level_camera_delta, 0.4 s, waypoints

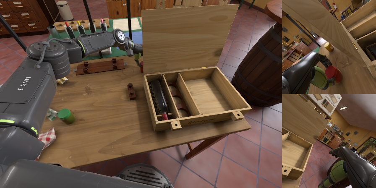R 501 297 225, 3 91 41, 5 -41 91, 96, tips 15 -12 123, 21 106 124, 4 106 125, -13 107 122, -28 104 102. L 18 458 587, 16 98 7, -89 17 -43, 40, tips 15 -19 124, 24 -73 125, 6 -75 125, -10 -41 57, -22 -42 51. Base. Head 10 52. Camera 523, 0 79 61, 100 0 0

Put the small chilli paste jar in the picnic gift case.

R500500500t500500500i500500500r500500500 L499486500500500500485t501483497i499509498m500507498r500498499l501501500
